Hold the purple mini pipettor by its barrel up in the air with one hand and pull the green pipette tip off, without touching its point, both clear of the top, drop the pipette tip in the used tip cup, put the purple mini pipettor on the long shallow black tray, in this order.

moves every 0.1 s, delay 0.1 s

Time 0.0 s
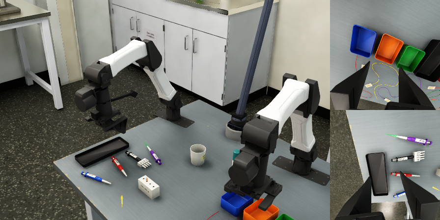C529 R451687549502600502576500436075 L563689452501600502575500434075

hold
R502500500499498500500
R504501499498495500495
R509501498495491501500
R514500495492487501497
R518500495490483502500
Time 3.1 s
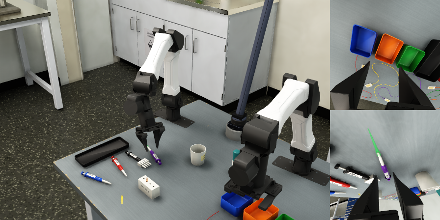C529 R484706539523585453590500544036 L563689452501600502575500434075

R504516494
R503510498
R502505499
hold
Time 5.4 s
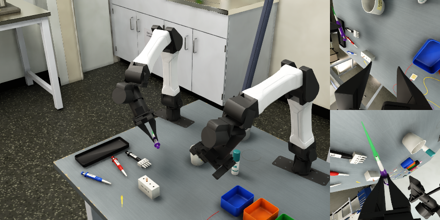C529 R488686527541566437591469527012 L526680485452585521563551441066

R502475488495509484500 L468485555508500519500
R502474488495509484500 L471486556508500518500
R501473489494510484500 L475486557508500518500
R500473490494510484500 L478486557508501519500
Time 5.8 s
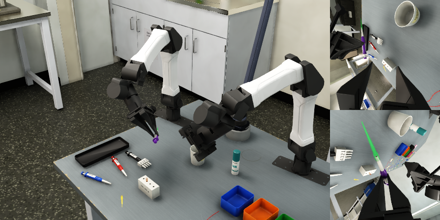C529 R489677523546553428585450518012 L513675506432568529548570448062

R501475493495509485500 L483485555508501518500
R501478494496507486500 L487484550508500516500
R502483497497505489500 L493485539507500513500
R501488499497504492500 L497489526505501509500
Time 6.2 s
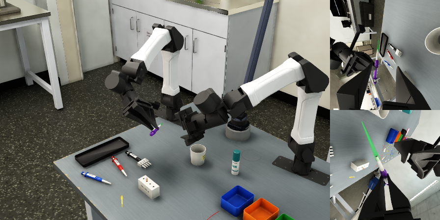C529 R489668520545538419575435511012 L505669527419547535530585456062

R501492500 L500494515
L500497506501500502500
hold
hold
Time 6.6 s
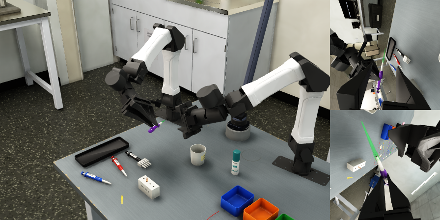C529 R489665519545534417571430510012 L505667534416539538523589460062

L501499501
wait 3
L495500503501501500491
L489502505501503499476
L481505507502504498500
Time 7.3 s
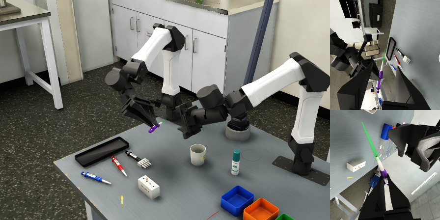C529 R489665519545534417571430510012 L504667534416538538523589460053

L476507508502504498495
L477509509502503498500
L481509509501502499497
L485507508
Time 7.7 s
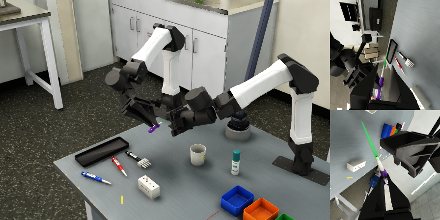C529 R489665519545534417571430510012 L496669537419540543523589461033

L489505507
L493502504
hold
hold
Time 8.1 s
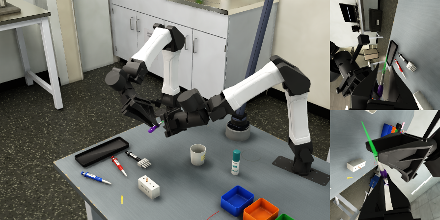C529 R489665519545534417571430510012 L492672539419540544523589461030

L498500501
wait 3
L498500501500500500486
L497501501
hold
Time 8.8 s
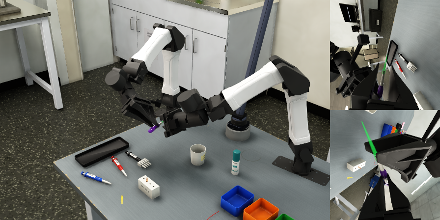C529 R489665519545534417571430510012 L492672539419540544523589461021

hold
L499500501500500500484
hold
hold
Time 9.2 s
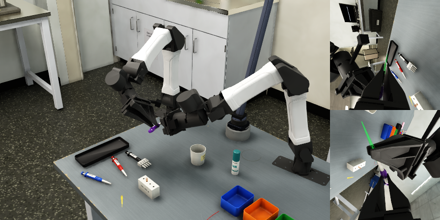C529 R489665519545534417571430510012 L492672539419540544523589461006

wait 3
R499495498498500501500 L502503505501501499500
R497493496496501503500 L505506509502503497500
R493489493494502504500 L510510515502506495500
R489486490492502506500 L515514521503509493500
R488482486490502508500 L520517528504511491500
R486479484488503510500 L525519533506514489500
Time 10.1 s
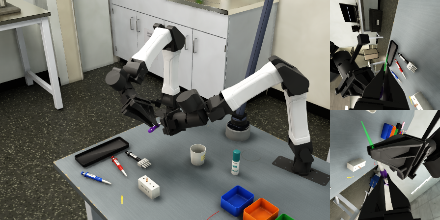C529 R489665519544534417571431510012 L492672540420540545523589462006

R484477482487504511500 L528521536506515488500
R481476482487504511500 L530522538506516487500
R485480487490503509500 L524520528
hold
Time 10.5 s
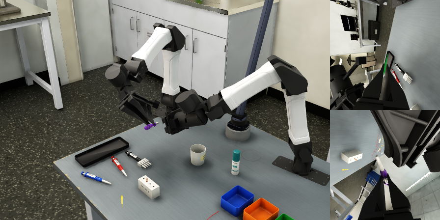C529 R486660515540529413576437514012 L498675549430544556525589463006

L504507499501501496500
hold
L502503501
R496498498498501502500
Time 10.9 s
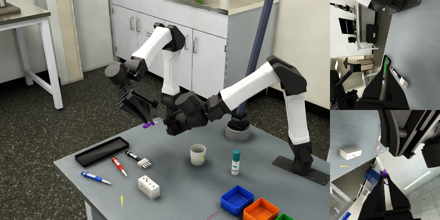C529 R485659515539529412578438514012 L500677550432546558528589463006

R491501499500503503500 L502502497497500499500
R486506500503505504500 L505504495493500499500
R478513503507509505500 L509504491488499498500
R472519506510511506500 L513502489484500498500
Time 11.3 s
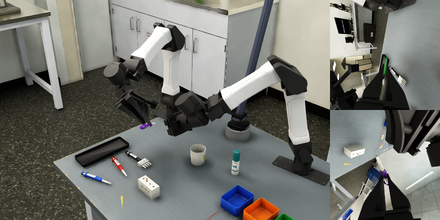C529 R482661515534532412580441509012 L501679549433550555529586458006

R468524509513513506500 L517500488480500498500
R467525511515513506500 L519500488479500499500
R467525513515513507500 L520501486479500498500
R467524515515513507500 L520502484479501498500
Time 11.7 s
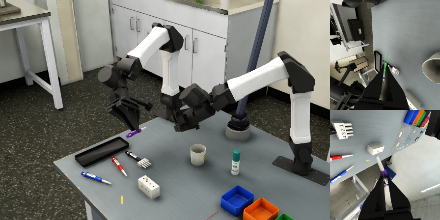C529 R470671519516550415584448485012 L508680544435565539532571437006

R468524518515513506500 L521503483479501498500
R468524519515512506500 L522502484479500498500
R469524521514512506500 L523503484480500498500
R469524522515513507500 L524504483480500497500
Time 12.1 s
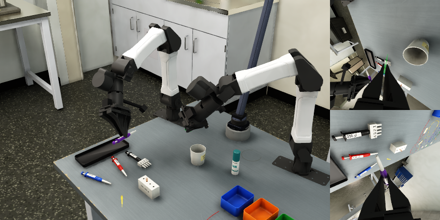C529 R457680526497567426583461461012 L516682538437575520534549420006

R470523523515513507500 L524504483481500497500
R470523525515513506500 L523503484482500498500
R471523526515513506500 L518502487486501498500
R472522525515513506500 L512501491490501499500
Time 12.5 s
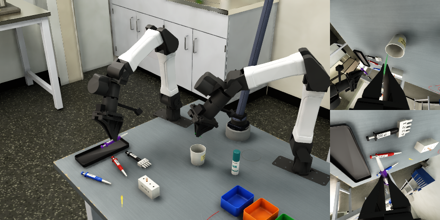C529 R446690536479579443577477440012 L524683531439579500535527410006

R475521524514512506500 L506501495
R478519524512511506500 L504500498498500500500
R484514519509508504500
R490510513507506502500
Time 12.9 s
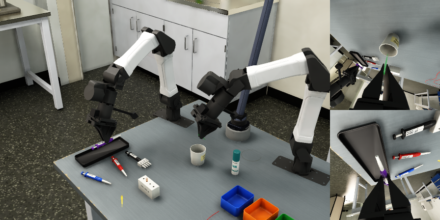C529 R437697545465586462568495427012 L526684529440580496535521409006

R495506507504503501500
hold
hold
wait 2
L497506501
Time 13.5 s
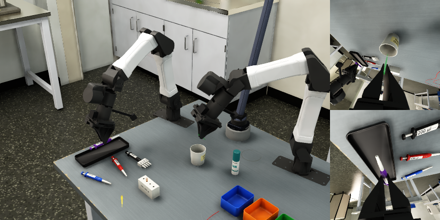C529 R435699547462587467566500424012 L526684529440580496535521409006

L493513501500500501500
L492520500500500502500
L494524500
L497523500
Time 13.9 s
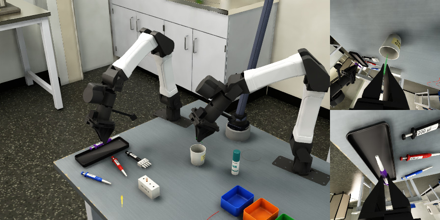C529 R435699547462587467566500424012 L524689529438578496534522409006

L499519500
L500511500
L500505499500500500514
hold
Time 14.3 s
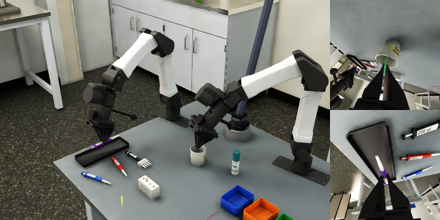C529 R435699547462587467566500424012 L523694530438578496534522409008

hold
hold
hold
hold
